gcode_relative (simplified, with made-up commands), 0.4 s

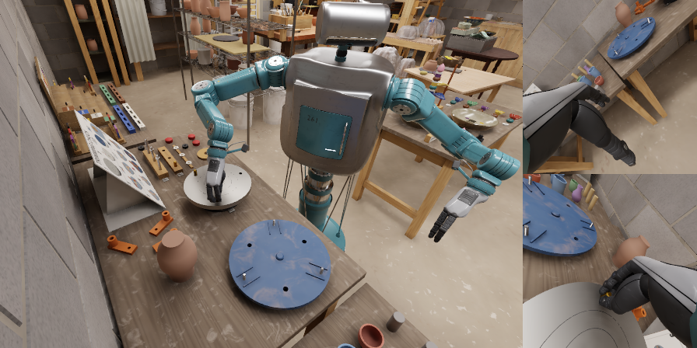R 540 -212 90, 0 0 -100, 96 27 0, 3, tips 15 36 124, 24 51 125, 6 55 125. L 319 460 113, 0 0 -100, -92 39 0, 96, tips 15 12 123, 21 -106 124, 4 -106 125. Base. Camera 1059 223 706, -70 -37 -61, -48 87 3

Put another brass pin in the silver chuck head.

T1 G91 G1 X0.0 Y0.0 Z0.0 A0.0 B0.0 C0.0 S8.2
T1 M100 (thumb) -1.1 -7.6 1.4
T1 M100 (index) 0.9 4.4 0.8
T1 M100 (middle) 0.1 5.2 1.1
